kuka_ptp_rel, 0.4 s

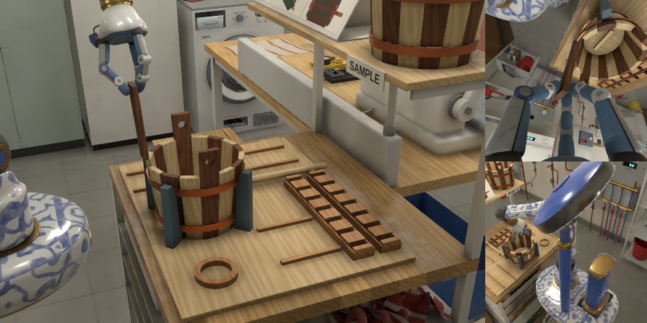R joints -50 -9 -22 111 -29 89 33, 353 16 1211, 4 -47 -88, 100 0 4, 6, tips 0 -18 147, 7 4 144, -6 5 144. Torso joints 573. Base. Camera 171 -1031 1565, 31 84 -44, 93 -36 -2

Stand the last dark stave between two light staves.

PTP_REL {A1 0.14, A2 -1.54, A3 0.73, A4 1.05, A5 0.74, A6 0.75, A7 2.64}
GRIP(0.0)
